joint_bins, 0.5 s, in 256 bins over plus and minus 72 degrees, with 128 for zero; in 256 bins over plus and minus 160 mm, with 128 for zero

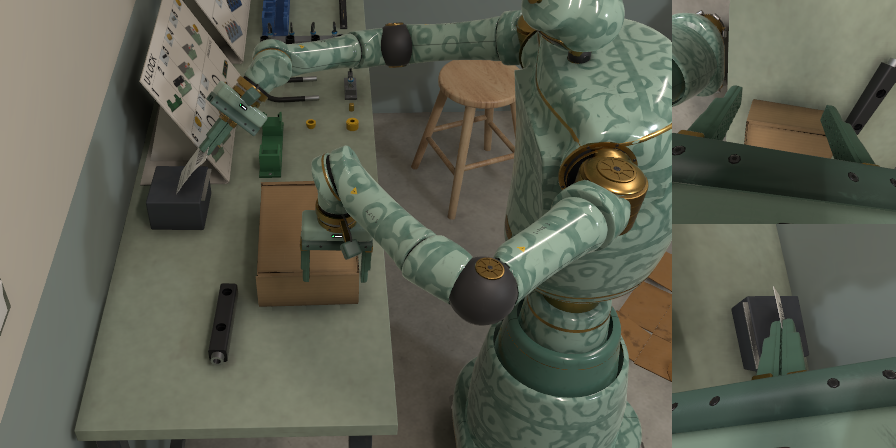R joints 80 26 -61 65 -125 57 -83, 743 -123 1013, 63 47 -61, 71 -3 71, 0. L joints 104 49 -88 104 131 -115 2, 497 240 1019, 4 0 -100, 100 -1 4, 85. Torso joints 298. Base. Camera 503 1275 2058, -1 -74 -67, -100 2 -1

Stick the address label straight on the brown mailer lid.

129 133 124 165 109 147 159 0 128 128 128 128 128 128 128 196 128 128 128 128
